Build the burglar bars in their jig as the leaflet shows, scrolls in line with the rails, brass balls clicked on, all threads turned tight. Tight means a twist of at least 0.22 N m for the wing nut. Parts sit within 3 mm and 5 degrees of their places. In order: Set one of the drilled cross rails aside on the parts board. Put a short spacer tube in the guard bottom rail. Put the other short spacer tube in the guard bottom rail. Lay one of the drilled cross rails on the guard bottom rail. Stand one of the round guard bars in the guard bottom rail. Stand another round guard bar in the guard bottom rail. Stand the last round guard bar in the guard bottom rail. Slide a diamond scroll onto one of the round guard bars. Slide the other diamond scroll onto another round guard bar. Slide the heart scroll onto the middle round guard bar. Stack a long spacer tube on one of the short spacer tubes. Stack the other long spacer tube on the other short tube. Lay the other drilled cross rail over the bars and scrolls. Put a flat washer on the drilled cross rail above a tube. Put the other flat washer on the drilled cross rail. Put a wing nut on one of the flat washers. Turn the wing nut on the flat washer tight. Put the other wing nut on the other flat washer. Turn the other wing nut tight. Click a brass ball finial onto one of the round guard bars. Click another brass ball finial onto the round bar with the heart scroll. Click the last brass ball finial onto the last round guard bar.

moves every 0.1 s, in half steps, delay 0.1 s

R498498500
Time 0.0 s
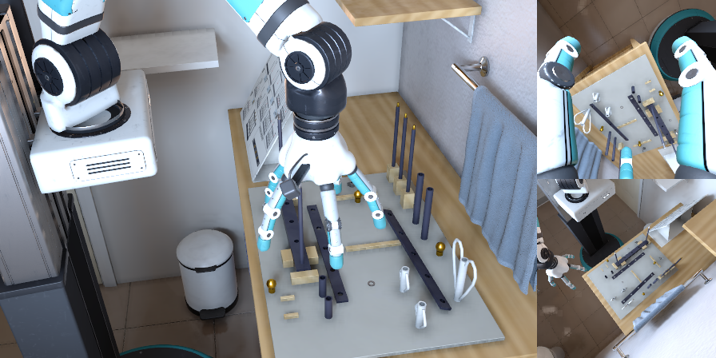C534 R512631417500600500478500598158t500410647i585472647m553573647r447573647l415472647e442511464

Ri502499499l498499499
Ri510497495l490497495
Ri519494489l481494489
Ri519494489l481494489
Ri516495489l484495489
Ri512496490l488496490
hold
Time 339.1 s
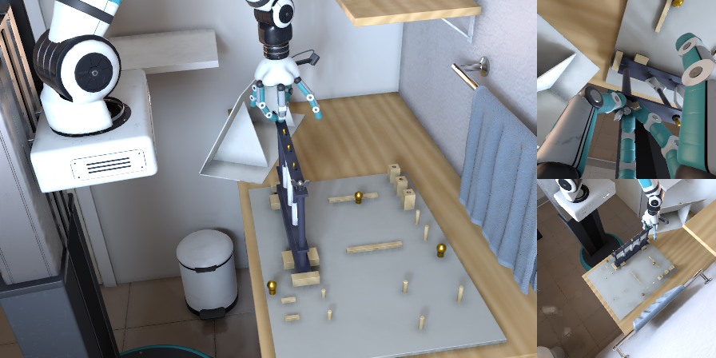C534 R499662562500600500466500406016t500484645i589471645m510513646r492514645l410471645e451520518

R498498496502398500500t500488502i516495491m508512500r492509501l485495491
R498498496502396500500i514495492m508512500r493507501l482494488
R500496498500396500500t500494501i512496491m507509501r495505501
R500496498500396500500i510497492m502502501l490497492
R498498498500396500500m499499501
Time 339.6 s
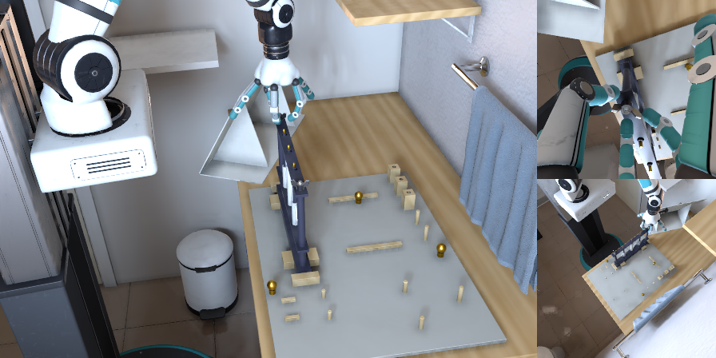C534 R499661562500600500560500420043t500472647i607465634m519526646r484523646l392464633e451520518

R498498496500396500500m498497500
R498498496500396500500i502499498
R498498498500398500500l499500499
R498498498500396500500
R498498498500396500500
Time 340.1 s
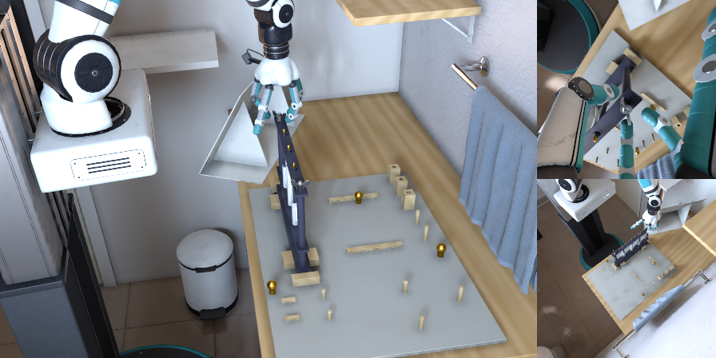C534 R499661561500600500600500507041t500472646i612463629m517523646r484523646l388464630e451520518

R500498498500396500500
R500498498500404500500
R498498496500440500500
Rl498499498
R498498498
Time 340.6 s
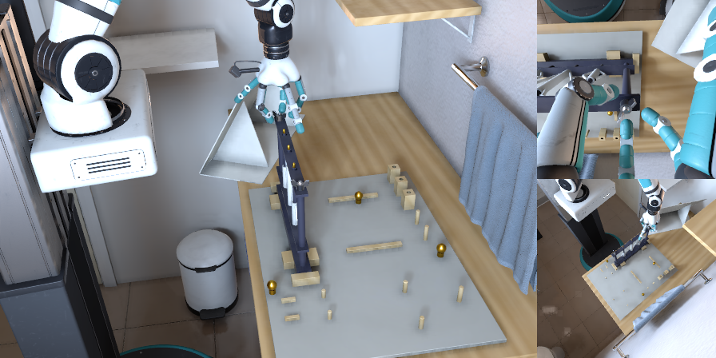C534 R499661561500600500574500567041t500472646i612463629m517523646r484523646l389464631e451520518

hold
Rt500501500r501499500l499500499
Rt500505500m497496500r503496500
Rt500508500m495493500r505493500
Rt500511500m494491500r506491500
Rt500511500m493490500r507490500
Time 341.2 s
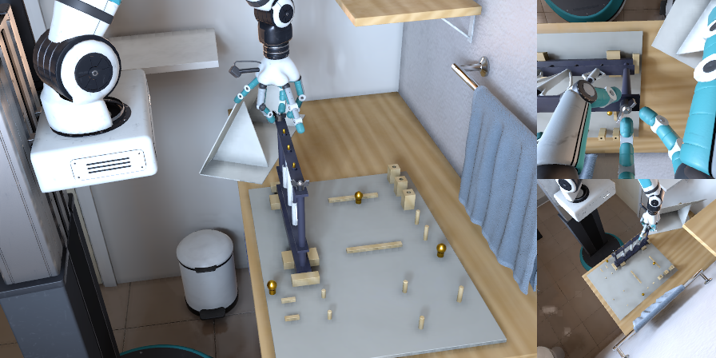C534 R499661561500600500575500566028t500479647i612463629m513518647r487518647l389464631e451520518

Rt500503499m499498499r501498499
Rt500508496i497501503m495493496r505493496l501500500
Rt500502500i501500500m499498500r501498500l498499498
Rm498498501r502497501l498499498
Rt500496502m499499502r498502501
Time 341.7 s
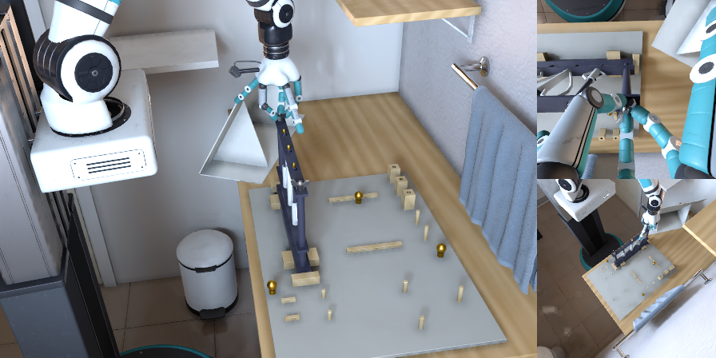C534 R499661561500600500575500566013t500486647i612463630m509512646r491512647l389464630e451520518

Rt500503498m499499499r502497498
Rt500511493i498501502m495493494r506492494l502501502
Rt500519488i495502504m491488490r510486490l505502505
Rt500513492i492503507m493491493r508489493l508503507
R500496498502504500500t500512493i492502506m494492494r507490493l507502506
R500496498502522500500i495501504m494492495l506502505
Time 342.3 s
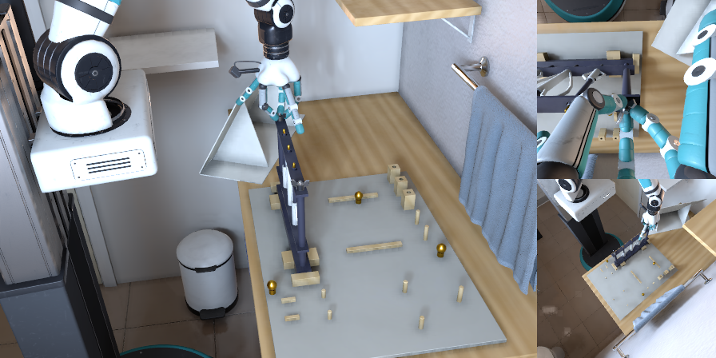C534 R499662561500600500575500566010t500487645i605466636m507510645r492511646l393465634e451520518

R498496498500546498500i497501502l506502505
R498496498500572498500
R498498498500594500500
R500498498500602500500i498501501m492494494r505489493
R500496498502602500500t500513492i497501502m491493493r505487492
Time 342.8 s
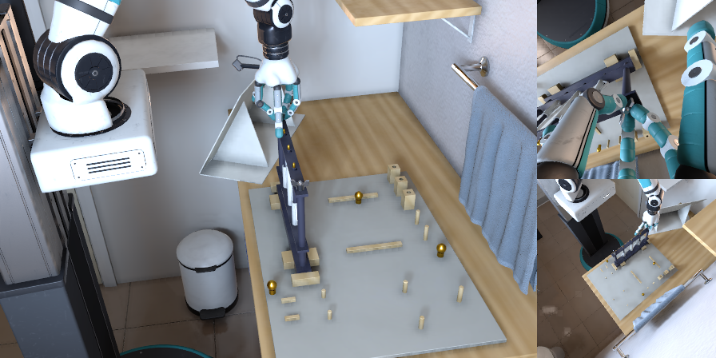C534 R499662561500600500600500510010t500487645i600468640m509509645r494512645l400468640e451520518

R498496498502586500500i496501502m490493493l501500501
R498498498500566500500t500512493i496501502m491494494r503488493
R498496498500556500500r503487493
R498496498500554500500t501515491i496501502m489492493r504485492
R498498496500556500500t501517489i496501502m488491491r504482490
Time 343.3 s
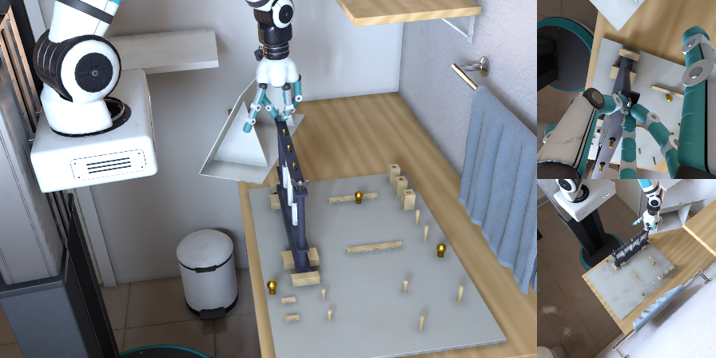C534 R499661562500600500582500443010t500487645i595469643m508509645r495513645l402468641e451520518

R498498496500556500500t501517489
R496496496500554500500t501517489i497501501r503481489
R496496496500554500500t501517489
R498498496502554500500
R498498496502554500500t501517489i499501500m488492492r502480489
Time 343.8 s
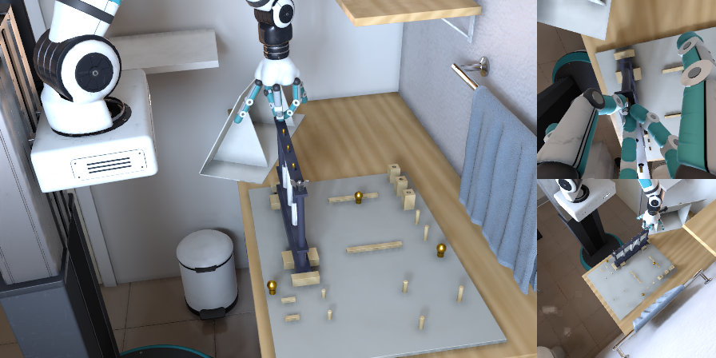C534 R499662561500600500543500410009t500488645i590471645m508509644r496513645l402468641e451520518

R496496498500556500500
R498496498500556500500t501517489r500479490
R498496498500554500500t501517489
R498496498500554500500t501517489r499479490
R498496498500556500500t502517488r499478489
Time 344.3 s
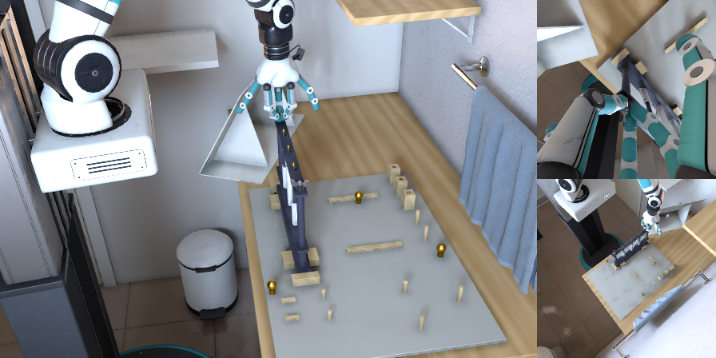C534 R499662561500600500493500400009t500488645i589472645m508509645r496513645l402468641e451520517

R498498500500554500500t502517489r499478489
R496498500500536500500t502517489m488493492
Rt502517489r497477489
R498496500500504500500t502518488
Rt502518488r496477489
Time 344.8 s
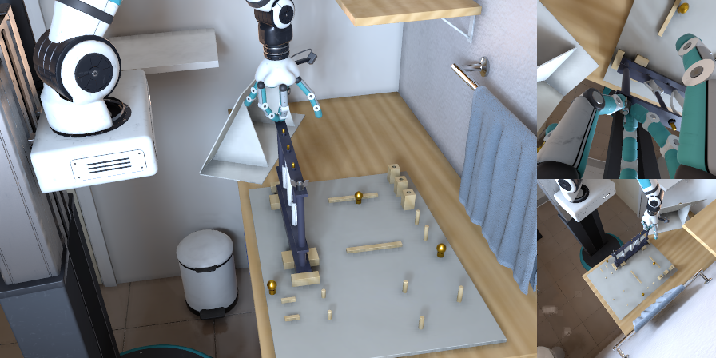C534 R499662561500600500462500407009t500487645i589472645m509509645r497513645l402468641e451520517

Rt502518488
Rt502514491m492494494r500482491
R498498500t501505498m496498499r500494498l499500500
Rt500499500m500501500r499500500
Rr499500500
R498496498500498498500t500499499m500501499r498500499
R498488498500478498500t500499500r497500500l501500501
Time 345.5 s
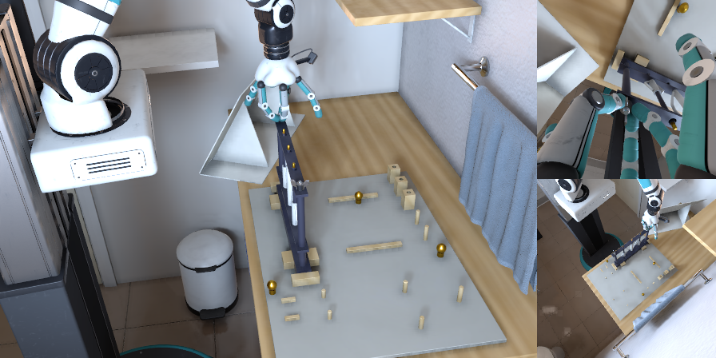C534 R499661561500600500462500408013t500486645i589472645m511509645r498516645l402468641e451520518

R498478498500454500500t500497500i503499499m500503500r495501500l499500500
R498470498500444500500t500492501i510497495m503507501r491505501l494498496
R496464498500442500500t500490501i513496493m505510501r488508501l493498495
R488454500500450500500t500492501i513495492r491505501l489496491
R474448503500460500500i512496491m503506501
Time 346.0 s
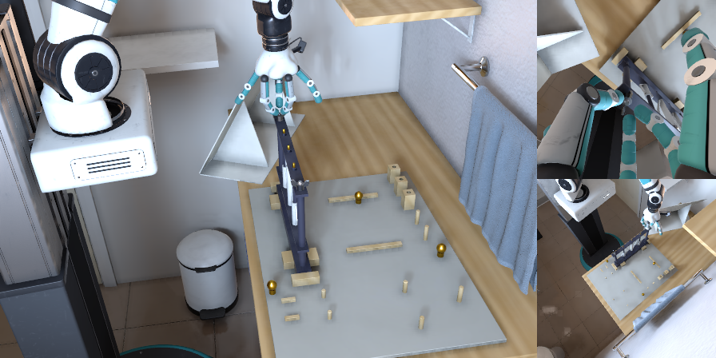C534 R498654561500600500506500400029t500477646i599468640m514516646r488521646l397467638e446516514

R444456509500470500500i510496492m501503501l493498494
R416472518500480500500t500499500i508497493l494498494
R403490523500488500500i505498496l496499496
R399502525500492502500i504499497l496499496
R399512525l498499498
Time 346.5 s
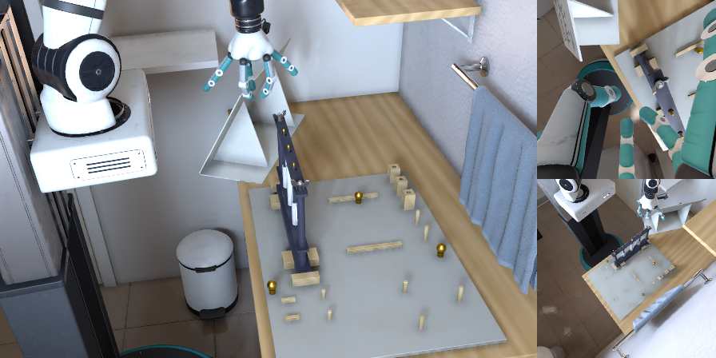C534 R479647566501600500527500404036t500474646i611464630m515521647r485521646l391465633e434510511

R401516527500498502500
R401522527500498500500
R401526525l496499496
R403530525502498502500
R405534524
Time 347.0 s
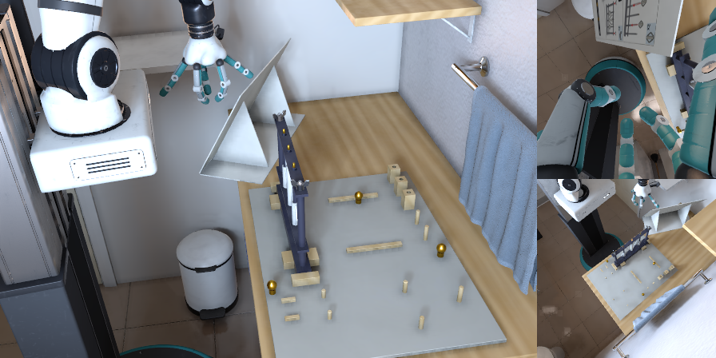C534 R451653574501600500530499404036t500474646i613463629m515521647r485521646l391465633e426511516

R407538526l498499498
R411546526500498502500
R417556522
R426564520502498500500l496499496
R450576511
